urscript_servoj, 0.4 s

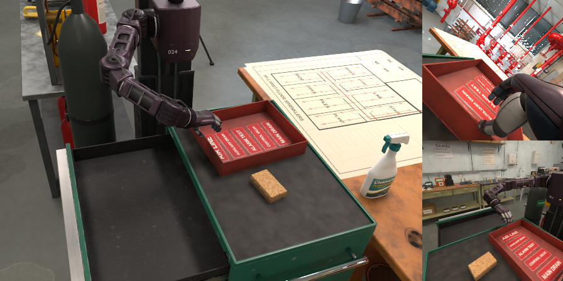R joints 85 30 -91 62 -35 72 96, 539 -30 1054, -8 35 -93, -22 91 36, 36, tips 13 15 104, 18 63 105, 3 64 106, -10 64 102, -23 66 92. Torso joints 724. Camera 1517 -443 1876, -71 31 -63, 34 94 8
servoj([1.4816, 0.5153, -1.5819, 1.0778, -0.6046, 1.2514, 1.6699])
rq_move(143)
set_thumb([0.013, 0.015, 0.104])
set_index([0.018, 0.063, 0.105])
set_middle([0.003, 0.064, 0.106])
set_ring([-0.010, 0.064, 0.102])
set_little([-0.023, 0.066, 0.092])
set_torso([0.724])

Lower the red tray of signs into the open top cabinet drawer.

servoj([1.4643, 0.5178, -1.5833, 1.0841, -0.6083, 1.2395, 1.6588])
rq_move(175)
set_thumb([0.013, 0.020, 0.104])
set_index([0.018, 0.059, 0.105])
set_middle([0.003, 0.058, 0.105])
set_ring([-0.010, 0.059, 0.102])
set_little([-0.023, 0.062, 0.092])
